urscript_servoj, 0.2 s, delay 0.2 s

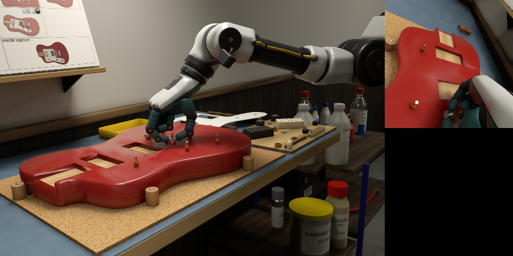R joints 34 1 72 4 -69 -6, 626 -227 53, 0 0 -100, 100 10 0, 5, tips 18 32 106, 18 61 108, 7 45 69, -10 41 63, -22 41 56. Torso joints 442. Base. Camera 736 479 258, -21 -95 -24, -97 22 -4
servoj([0.6016, 0.0137, 1.2497, 0.0728, -1.2061, -0.1038])
rq_move(240)
set_thumb([0.018, 0.032, 0.106])
set_index([0.018, 0.061, 0.108])
set_middle([0.007, 0.045, 0.069])
set_ring([-0.010, 0.041, 0.063])
set_little([-0.022, 0.041, 0.056])
set_torso([0.442])
set_base([0.000, 0.000, 0.0000])

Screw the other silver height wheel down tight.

servoj([0.6021, 0.0125, 1.2476, 0.0723, -1.2044, -0.1029])
rq_move(236)
set_thumb([0.008, 0.032, 0.106])
set_index([0.027, 0.061, 0.108])
set_ring([-0.010, 0.041, 0.062])
set_little([-0.021, 0.041, 0.056])
